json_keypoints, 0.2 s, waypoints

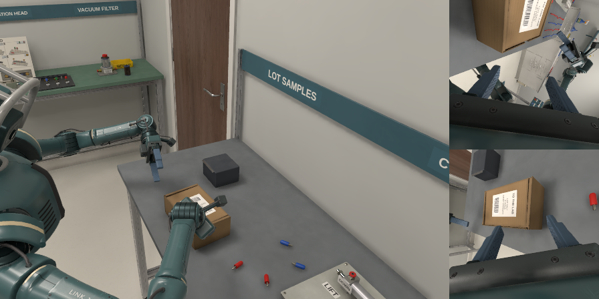R 515 -94 155, 43 59 -69, 36 -81 -47, 76. L 478 199 157, -11 -88 -47, 3 -48 88, 80. Base. Camera 194 -849 864, 40 77 -50, 89 -45 2
{"right": {"points": [463.5, -164.2, 237.4, 497.3, -54.9, 177.4, 531.7, -132.3, 132.4]}, "left": {"points": [491.3, 303.9, 213.7, 480.1, 174.9, 201.4, 476.6, 222.7, 113.2]}, "base": [0.0, 0.0, 0.000]}

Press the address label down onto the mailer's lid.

{"right": {"points": [453.8, -179.1, 237.8, 485.8, -67.7, 178.8, 522.5, -148.4, 131.7]}, "left": {"points": [491.2, 304.8, 213.3, 479.6, 175.6, 201.6, 476.1, 223.7, 112.4]}, "base": [0.6, 0.1, 0.000]}
